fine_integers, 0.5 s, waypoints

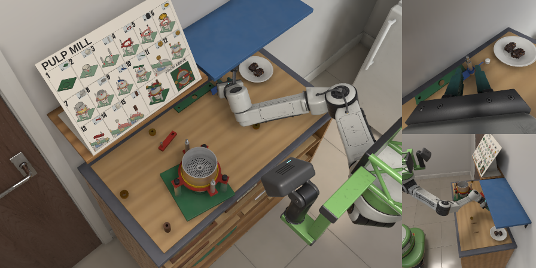R 1027 -159 115, 71 -42 -57, -51 -86 0, 30. Base. Camera 341 601 1359, 39 -36 -85, -68 -74 0
102692,-15906,11466,24993,-6767,12981,2968,0,0,0

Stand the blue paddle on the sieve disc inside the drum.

106604,-18164,8627,24867,-6989,12986,2968,1,1,0
